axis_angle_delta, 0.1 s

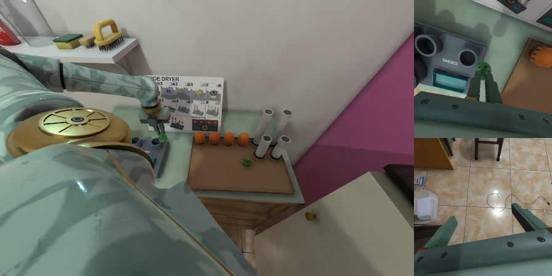R -203 -455 516, -41 -42 -81, -84 51 16, 110. L 237 525 929, 0 0 -100, 77 -64 0, 11. Base. Head 50 49. Camera 110 60 1389, 43 50 -75, 76 -65 0

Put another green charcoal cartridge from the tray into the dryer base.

right position: 0.0 0.0 0.0
left position: -3.7 4.0 0.3; rotation: 0.10 0.13 0.99 3.0; gripper: 0.0
base: 0.0 0.0 0.0
